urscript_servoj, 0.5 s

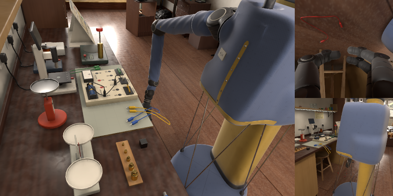R joints 49 67 -135 89 20 8 -17, 373 -510 223, 30 47 -83, -59 77 22, 16, tips 0 -20 158, 15 18 160, -15 18 160. Torso joints 526. Base. Camera 733 730 1431, -24 -77 -59, -97 23 9
servoj([0.8481, 1.1632, -2.3562, 1.5497, 0.3463, 0.1377, -0.3044])
rq_move(229)
set_thumb([0.000, -0.020, 0.158])
set_index([0.015, 0.018, 0.160])
set_middle([-0.015, 0.018, 0.160])
set_torso([0.526])
set_base([0.000, 0.000, 0.0000])

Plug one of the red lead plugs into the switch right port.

servoj([0.8601, 1.1715, -2.3607, 1.5622, 0.3388, 0.1350, -0.3083])
set_torso([0.493])
